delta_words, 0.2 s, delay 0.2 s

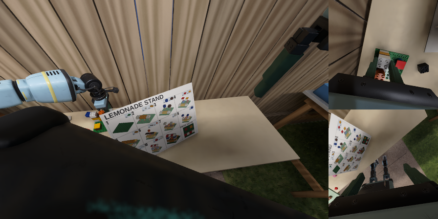R 224 125 123, 0 100 0, 94 0 -34, 110. L -333 526 403, 0 100 0, 22 0 -98, 31. Base. Head 20 52. Camera 1378, 0 79 62, 100 0 0

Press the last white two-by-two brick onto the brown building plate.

R away 1 tipaway 0 L up 4 near 1 tipaway 0 close 29 B500500500
